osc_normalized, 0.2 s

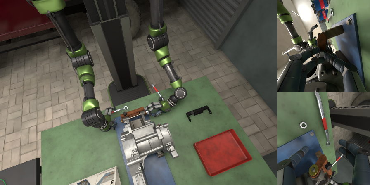R 428 -163 860, -46 35 -81, -83 14 53, 79, tips 0 -49 145, 12 47 146, -12 48 147. L 479 48 865, 0 -100 0, 45 0 -89, 2, tips 0 9 142, 12 -18 148, -12 -3 143. Base. Camera 717 -54 1682, -43 10 -90, 33 94 -5

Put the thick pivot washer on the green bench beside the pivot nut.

[0.019, -0.032, 0.011, 0.170, 0.302, -0.139, 0.08, 0.000, 0.048, -0.063, 0.000, -0.050, -0.065, 0.000, -0.046, -0.057, 0.000, 0.000, 0.000, 0.000, 0.000, 0.000, 1.00, 0.000, 0.000, 0.000, 0.000, 0.000, 0.000, 0.000, 0.000, 0.000, 0.000, 0.000, 0.000]
